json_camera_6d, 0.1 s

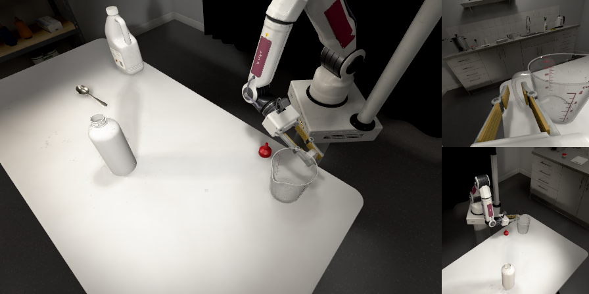R 276 29 741, 58 78 -25, -80 47 -38, 32. Camera 691, -1 -63 -78
{"arm": {"position": [0.276, 0.029, 0.741], "rotation": [0.174, -0.420, -0.891, -0.798, 0.469, -0.377], "gripper": 0.032}}

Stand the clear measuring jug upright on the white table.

{"arm": {"position": [0.262, 0.005, 0.745], "rotation": [0.175, -0.421, -0.890, -0.798, 0.469, -0.379], "gripper": 0.032}}
